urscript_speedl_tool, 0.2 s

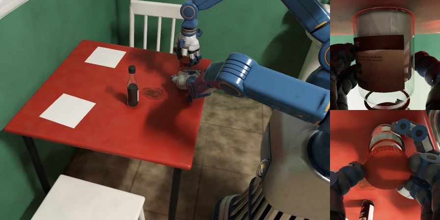R 122 676 1091, 1 100 -1, 69 -2 -72, 46, tips 0 -34 115, 16 35 117, -15 34 117. L 126 766 1081, -18 41 90, -98 0 -20, 57, tips 0 41 115, 15 -39 117, -15 -39 117. Camera 1558, 3 67 75, 100 -5 0

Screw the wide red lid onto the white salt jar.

speedl(in_tool([0.000, 0.000, 0.000, 0.00, 0.00, 0.00]), a=5) # right
rq_move(187) # right
set_thumb([0.000, 0.000, 0.000]) # right
set_index([0.000, 0.000, 0.000]) # right
set_middle([0.000, 0.000, 0.000]) # right
speedl(in_tool([0.000, 0.000, 0.000, 0.00, 0.00, 0.00]), a=5) # left
rq_move(160) # left
set_thumb([0.000, 0.000, 0.000]) # left
set_index([0.000, 0.000, 0.000]) # left
set_middle([0.000, 0.000, 0.000]) # left
